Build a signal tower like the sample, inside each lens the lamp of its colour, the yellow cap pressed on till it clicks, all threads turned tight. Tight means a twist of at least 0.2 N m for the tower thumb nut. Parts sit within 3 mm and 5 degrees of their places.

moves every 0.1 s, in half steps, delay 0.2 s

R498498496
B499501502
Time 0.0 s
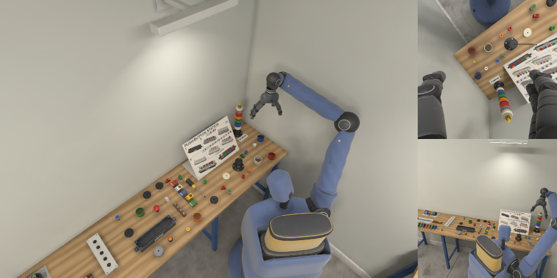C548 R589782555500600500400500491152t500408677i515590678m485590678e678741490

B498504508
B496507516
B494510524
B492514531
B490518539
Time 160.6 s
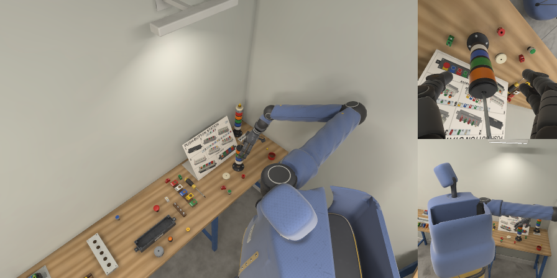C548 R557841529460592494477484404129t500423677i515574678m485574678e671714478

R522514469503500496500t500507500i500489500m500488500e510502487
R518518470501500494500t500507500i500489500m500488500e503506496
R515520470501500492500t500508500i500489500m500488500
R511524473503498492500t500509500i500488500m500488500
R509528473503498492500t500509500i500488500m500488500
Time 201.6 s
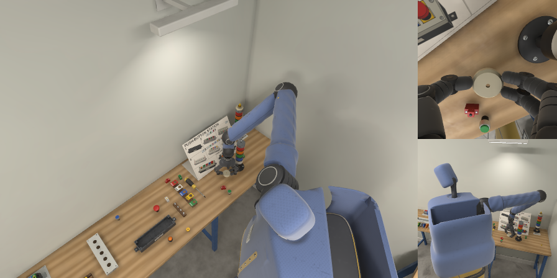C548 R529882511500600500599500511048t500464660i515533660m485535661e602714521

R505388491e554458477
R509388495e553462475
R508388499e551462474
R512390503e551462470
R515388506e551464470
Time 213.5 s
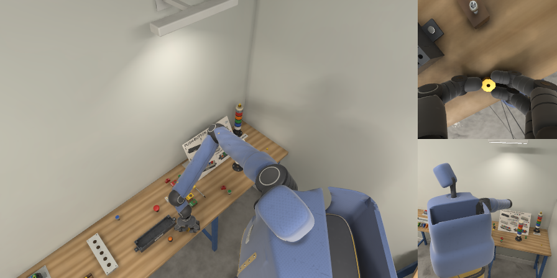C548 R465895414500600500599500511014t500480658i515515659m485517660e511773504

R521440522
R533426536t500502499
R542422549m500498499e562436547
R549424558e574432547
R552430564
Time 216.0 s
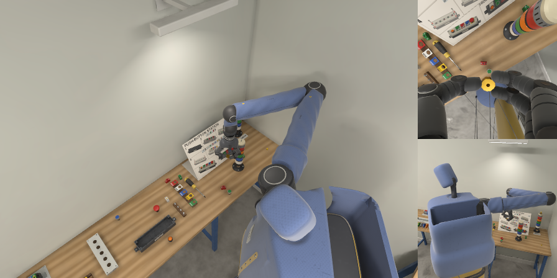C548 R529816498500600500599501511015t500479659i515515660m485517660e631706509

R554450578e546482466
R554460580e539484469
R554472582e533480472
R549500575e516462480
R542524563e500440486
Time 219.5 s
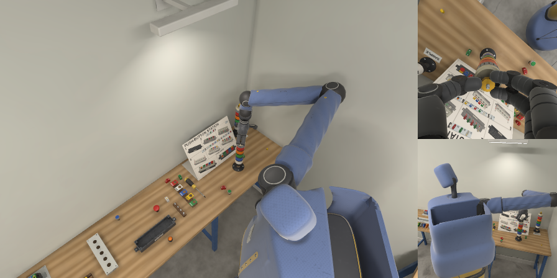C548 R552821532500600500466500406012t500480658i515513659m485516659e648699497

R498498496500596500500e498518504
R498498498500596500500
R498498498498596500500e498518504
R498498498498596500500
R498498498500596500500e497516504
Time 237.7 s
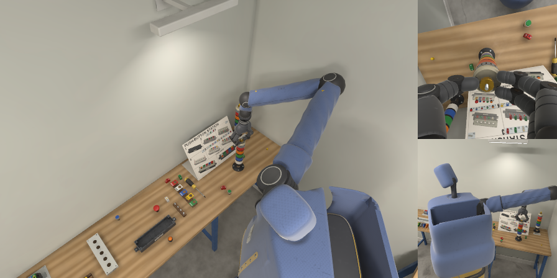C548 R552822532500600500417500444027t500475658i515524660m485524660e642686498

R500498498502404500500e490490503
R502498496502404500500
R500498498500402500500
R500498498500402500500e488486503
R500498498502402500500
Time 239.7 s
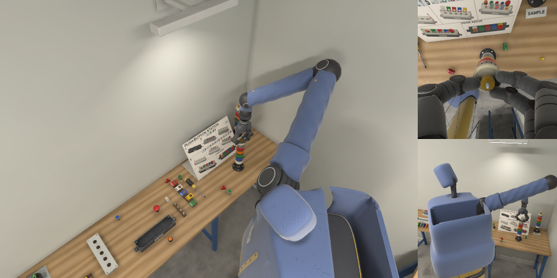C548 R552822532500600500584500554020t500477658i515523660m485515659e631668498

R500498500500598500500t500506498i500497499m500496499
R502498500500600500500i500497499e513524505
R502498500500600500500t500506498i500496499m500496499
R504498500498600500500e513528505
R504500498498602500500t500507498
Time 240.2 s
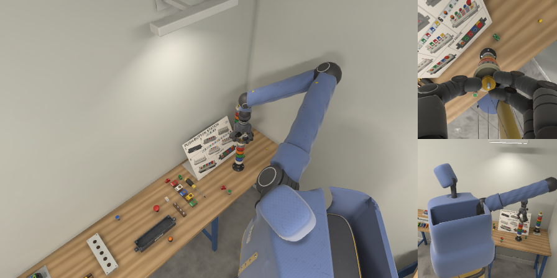C548 R551822532500600500600500494013t500480657i515519658m485513658e634673498

R504500498500600500500
R506498497500600500500e510524503
R505500495500600500500
R505500495498602500500
R505500493498602500500e508526503
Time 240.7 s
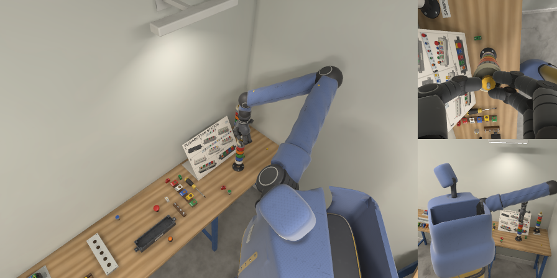C548 R551822532500600500556500417013t500480658i515518659m485512659e638678498

R505500491500600500500
R505500491500600500500
R503500492498600500500e510522503
R503500490498600500500e507528505
R503500490498600500500e508526503
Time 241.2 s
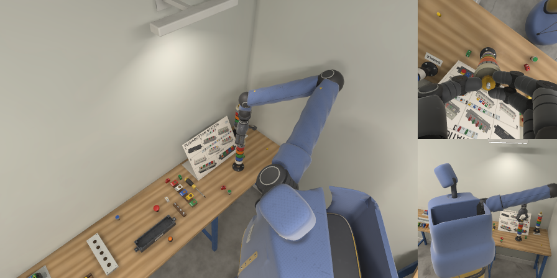C548 R552822533500600501459501409012t500480658i515518659m485512659e640683498

R501500490500600500500e506524503
R501500490500600500500e506522503
R499500490498600502500e502520504
R497500490498600502500e504522503
R497500492500600500500e506522503
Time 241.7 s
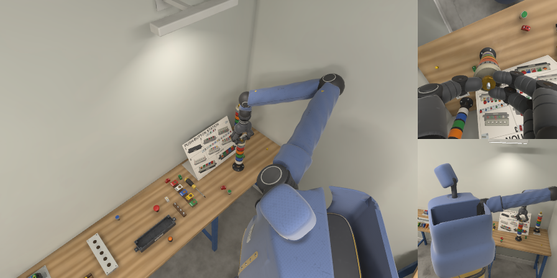C548 R552822533501600500403501477012t500481658i515518659m485513659e643688498

R495500493500600500500e504520503
R495500493500600502500e500524504
R495500495500600502500e500522504
R493500495500600500500
R494498497500600500500e499522506
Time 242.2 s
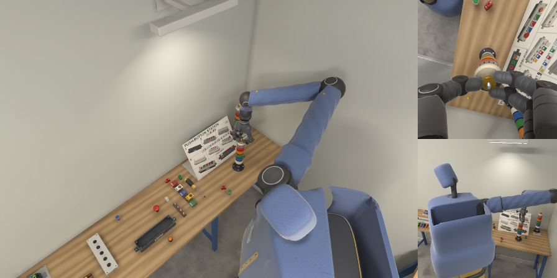C548 R553822532500600500423500564012t500481658i515518659m485513659e645692498

R494498497500596502500
R494500499500568502500
Ri500495497
hold
R494500501500502500500
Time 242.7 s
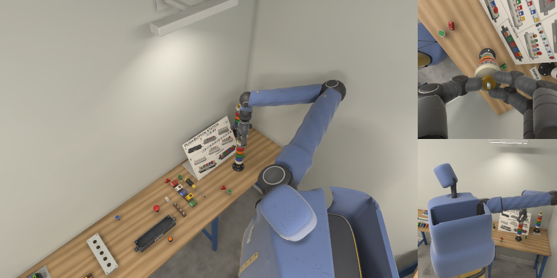C548 R552822532500600500494500600012t500481658i515519659m485513659e647696497

Rt500505498i500496498
R496498498t500502499i500498499m500498499
R496496498500500500500t500499500i500501500m500501500
R496496498500470500500t500498500i500502500m500502500e493504505
R496496498502430500500t500497500i500503500m500503500
R496496498502408500500t500496500i500504500m500505500
R496496497502402500500t500495500i500504500m500510500e489490505
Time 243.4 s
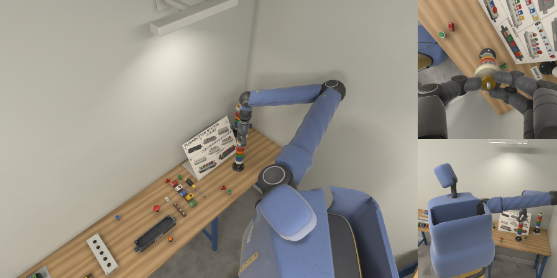C548 R552822532500600499487501599015t500479658i515520659m485514659e646696497

R496498497502402500500i500502500m500510500
R498498498500404500500t500498501i500501501m500507501e489492505
R502498498500404498500t500500501m500502501
R502498498502402500500
R500498498502402500500m500499500e490490503
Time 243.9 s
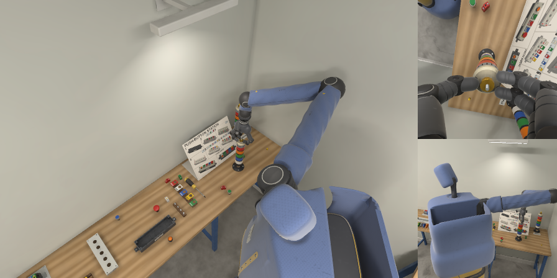C548 R552822532500600500415500552028t500474658i515524659m485525660e645692498

R500498496500404500500m500499500
R500498496500404500500
R500498498502404500500e488486503
R498498498502402500500
R500498498500402500500e490488503
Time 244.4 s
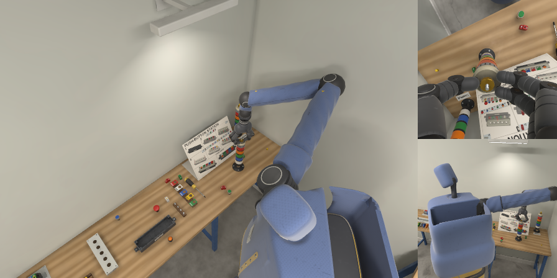C548 R552822532500600500407500464027t500475659i515524660m485524660e643687498

R500498498500402500500
R500498498502402500500e488488503
R500498496502402500500
R500498496502404500500e488488503
R500498498502404500500
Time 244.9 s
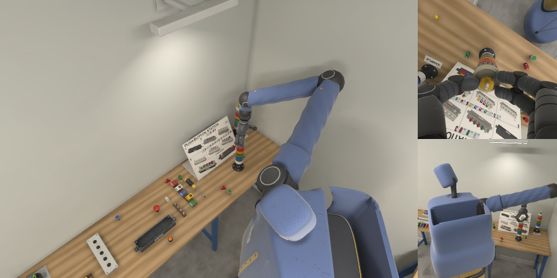C548 R552822532500600500473500404027t500475659i515524660m485524660e640682498

R502498498500404500500
R502498498500402500500e486488504
R500498498502402500500
R500498498502402500500
R500498498500402500500e486488504
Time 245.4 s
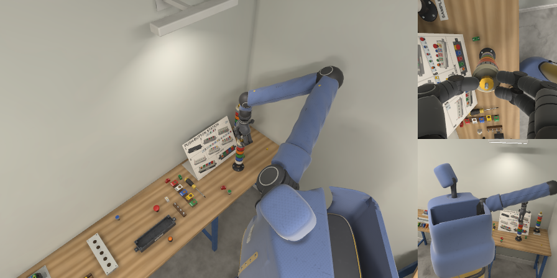C548 R552822532500600500559500420027t500474659i515524660m485524660e637677498

R500498496500404500500t500505500i500495500m500495500
R500498498502404500500
R500498498502402500500i500495500m500495500e484488504
R502498496500402500500t500498500i500495500m500495500
R502500496500414500500i500495500m500495500
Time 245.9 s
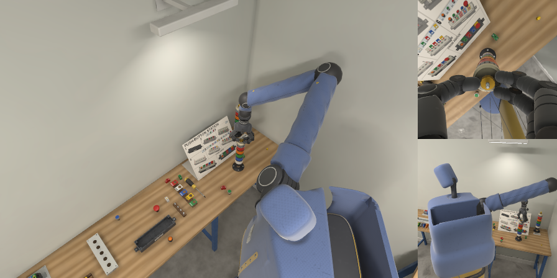C548 R552822532500600500600500499021t500478659i515521660m485521660e634672498

R502502498500452500500i500500501m500495500
Ri500501500m500495500
Rm500496500
R498502496500514502500t500503499i500498499m500500499
R498502496500550502500t500506498i500496499m500498499e509522505
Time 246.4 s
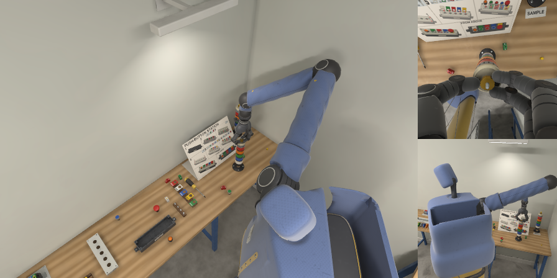C548 R552822532500600500584500554017t500476658i515517660m485514660e631668498

R498502496500582500500t500508497i500494498m500496498
R500500498500598500500m500495498e511530507
R500500498500600500500t500507497i500494498m500494498
R500500498498600500500
R500500496498600500500e509530507
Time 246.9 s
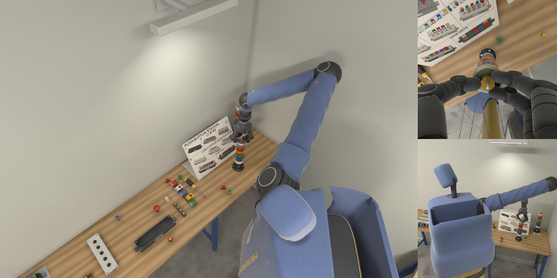C548 R552822532500600500599500516014t500478658i515516659m485513659e634672498

R500500496500602500500
R502500498500602500500
R502500496500600500500e510522503
R502500496500600500500
R502500496498600500500e509526505
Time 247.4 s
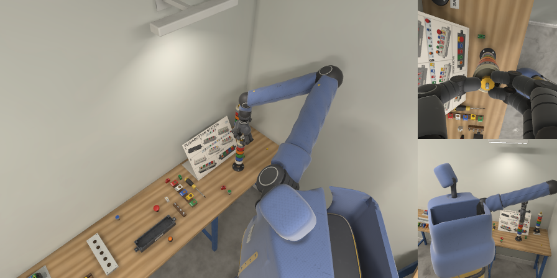C548 R552822532500600500565500424013t500478658i515515659m485512659e637677498

R502500496498600500500
R502500496500600500500e510524503
R502500496500600500500
R501500494500600500500
R501500494498602500500e508522503
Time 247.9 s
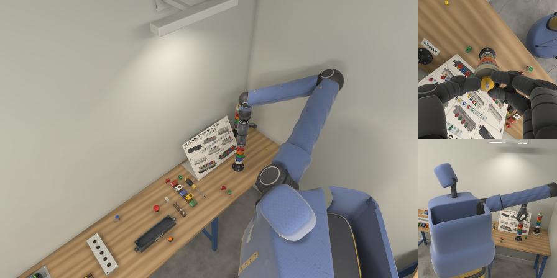C548 R552822532500600500489500401013t500478658i515515659m485512659e640682498

R501500494498602500500
R501500494500600500500e508524503
R501500494500600500500
R501500494500600500500e506524503
R499500494500600500500
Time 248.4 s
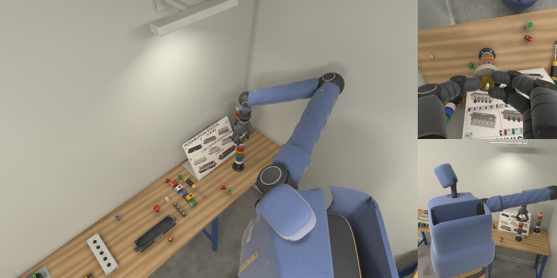C548 R552822533500600500414500449013t500478658i515515659m485512659e642687498

R499500494498600502500
R499500494498600502500e506522501
R499500494500600500500
R499500494500600500500e504524503
R497500494500600500500
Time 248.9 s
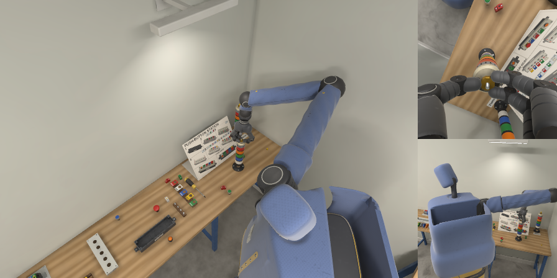C548 R552822532500600500411500546013t500479658i515515659m485513659e645691498

R497500494500600500500
R497500494500600500500e502522504
R498500496498576500500
R498500496498536500500
hold
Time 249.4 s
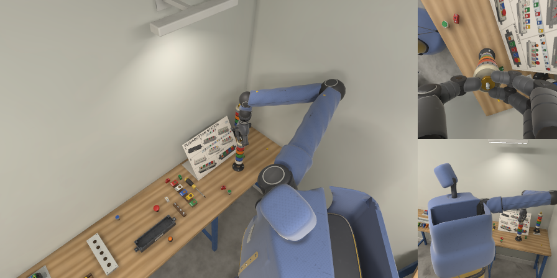C548 R552822532500600500482500598013t500479658i515515659m485513659e646696498

hold
R498498496t500505498i500496498m500496498
R498496496500496500500t500501500i500499500m500499500
R498496496502462500500t500499500i500501500m500501500
R498496496502424500500t500498500i500502500m500502500e494492503
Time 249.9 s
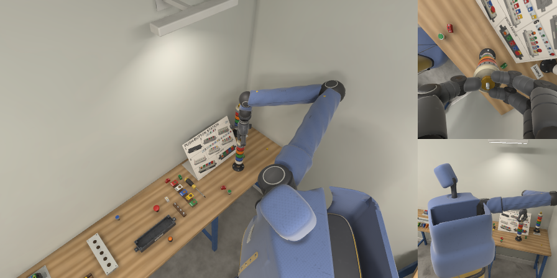C548 R552822532500600500496500600013t500479658i515515659m485513659e646697498

R498498496500406500500t500496500i500503500m500504500
R498498496500402500500t500495500i500505500m500505500
R498498496502404500500i500507500m500510500e492490503
R498498496502402500500t500497501i500506500m500510500
R500498498500402500500m500506500
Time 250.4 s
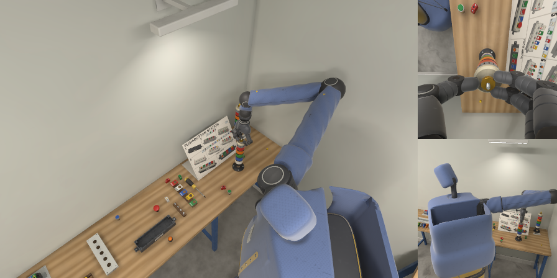C548 R552822532500600500436500577021t500475658i515519660m485517660e645693498

R500498498500404498500i500501500m500501500e491486505
R500498498502404500500
R500498498502402500500e490490503
R502498498500402500500
R500498498500404500500
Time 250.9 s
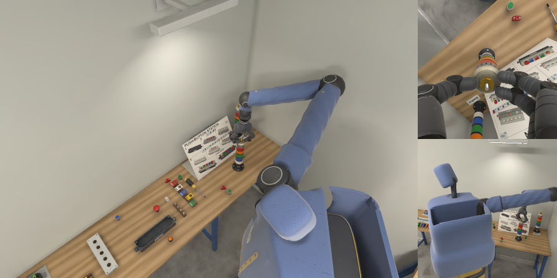C548 R552822532500600500401500487030t500472659i515525660m485524660e643689498

R500498498502404500500i500499500e490488503
R500498498502402500500
R500498498502402500500
R500498498502402500500e488488503
R500498496500404500500
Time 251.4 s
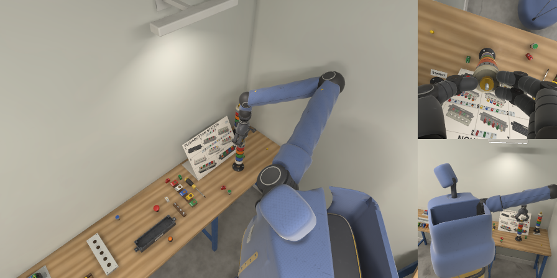C548 R552822532500600500451500413030t500472659i515524660m485524660e641684498

R500498496500404500500t500501500e485492506
R500498498502404500500
R500498498502402500500
R500498498500402500500e486488504
R500498496500402500500t500501500
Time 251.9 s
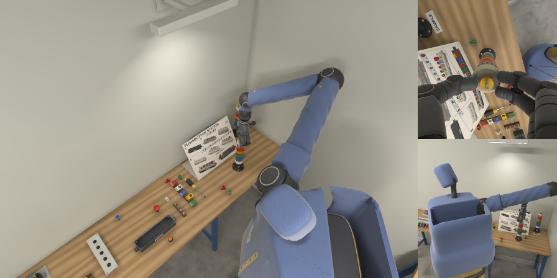C548 R552822532500600500530500405029t500473659i515524660m485524660e639679498

R500498498502402500500i500501501
R502498498502402500500t500503500i500498501m500498501e486488504
R502498498500404500500t500505500i500499500m500496500
R500500498500404500500t500505500i500501500m500495500
R500500498502402500500t500504500i500501500m500495500e484486504
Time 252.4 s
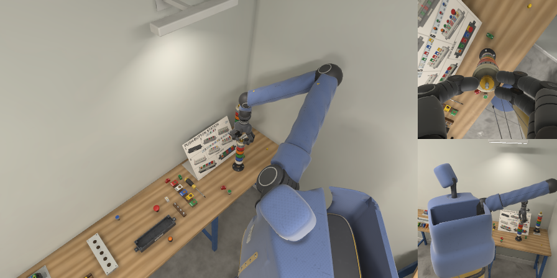C548 R552822532500600500597500475026t500475659i515523660m485523660e635674498

R500498496502402500500t500498500m500495500
R502500496500422500500m500495500
R502502496500460500500m500496500
R502504498m500496500
R500504498t500502500i500499500m500499500
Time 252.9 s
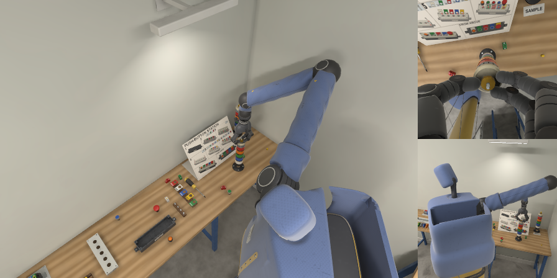C548 R552822532500600500587500550021t500477658i515523660m485516659e631669498

R500506498500520500500t500508497i500495498m500496498e503518508
R498506498500558500500t500514494i500490496m500492496
R498504498500588502500t500514493i500489496m500490495
R500502500500598500500t500513494m500489496e513528505
R502502500498600500500
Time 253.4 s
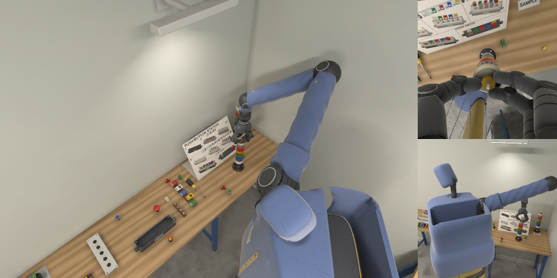C548 R552823532500600500595500530012t500480656i515518657m485512657e632670498

R502502500498602500500t500513495i500493498
R504502498500602500500e511526505
R504502498500600500500
R506502497500600500500
R506502497500600500500e512524503
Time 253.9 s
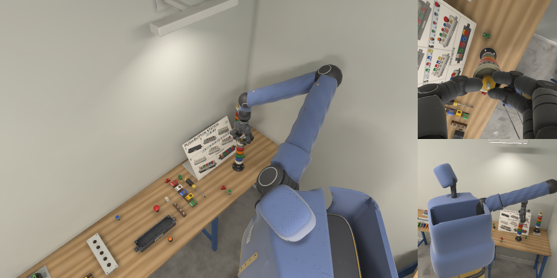C548 R551823532500600500581500442011t500481657i515517658m485511658e636676498

R505502495500600500500
R505502495498600500500e510524503
R505502493498602500500
R505502493500602500500e508526503
R505502491500600500500
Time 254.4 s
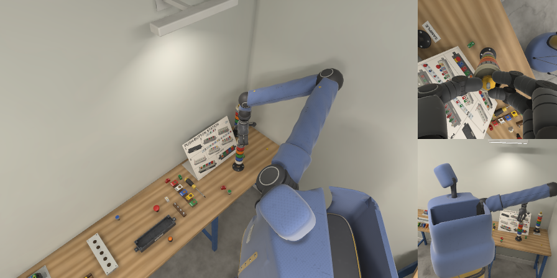C548 R551823533500600500514500401011t500481657i515517658m485512658e639681498

R503502492498600500500
R503502492498602500500e507526505
R503502490500602500500e510526503
R503502490500602500500e506524503
R501502490498602500500e504524503
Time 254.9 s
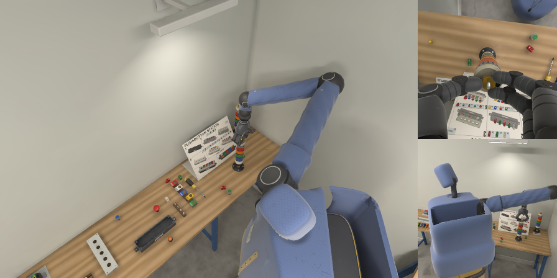C548 R552823533500600500423500436011t500481657i515517658m485512658e642685498

R499502492498602500500t500513493m500488494e506522503
R499502492500602500500e504520503
R497502492500600500500e501524506
R497502492500602500500e501526506
R498502496500602500500
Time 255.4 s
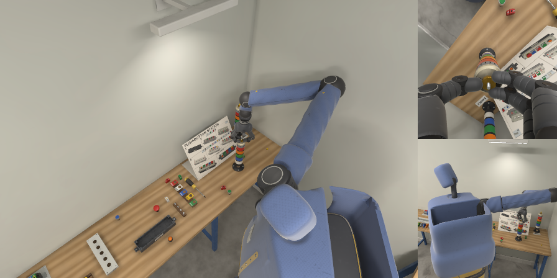C548 R552823532500600500402500522011t500481657i515516658m485513659e644690498

R498502496498602500500i500496498m500486493
R496502497498602500500e499522506
R496502497500602500500
R498502498500600502500
R496502498498570502500e498520504
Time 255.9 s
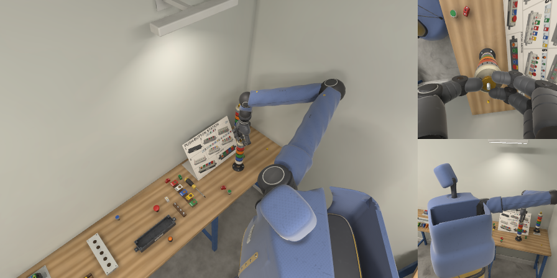C548 R552823532500600500458500591011t500481657i515516658m485512658e646694498

R494500499t500512494i500492497m500492496
hold
R494500499500504498500
hold
Rt500510495i500493497m500494497
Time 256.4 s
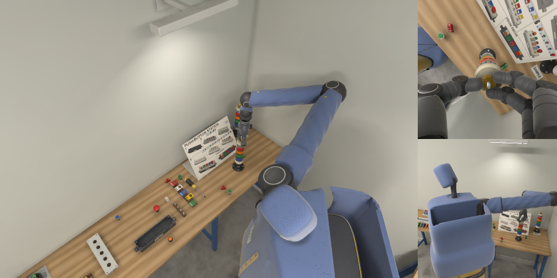C548 R553823532499600500495500600009t500482656i515518658m485509657e647697497

R494498499500504500500t500504498i500497499m500497499
R494494499500502500500t500499500i500501500m500501500
R494494499500470500500t500498500i500502500m500502500
R494494499500432500500t500497500i500503500m500503500
R494496499502412500500t500496500i500504500m500504500e489492505
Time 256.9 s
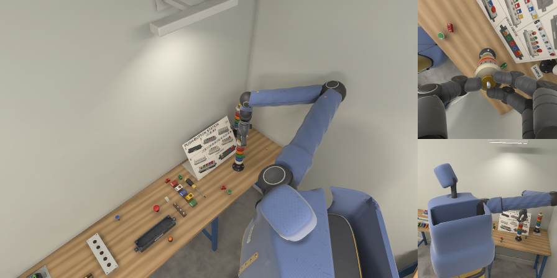C548 R553823532500600500496500600011t500480657i515519659m485510658e647697497

R494496497502406498500t500495500i500506500m500512500
R494496497502404498500t500496501i500504501m500515501
R494498497500402500500t500498501i500501501m500515502e485492508
R498498496500404500500t500500501m500507502
R500498498502404500500m500500501
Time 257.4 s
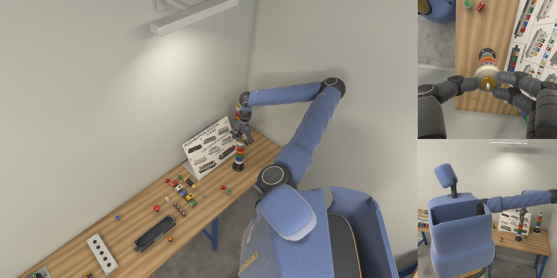C548 R552822532500600500421500561027t500474658i515525659m485523659e645692498

R502496498502404500500e490488503
R500496498500404500500m500497500
R500498498500404500500e490488503
R500498496502404500500t500504500i500495500m500495500
R500498496502404500500e490490503
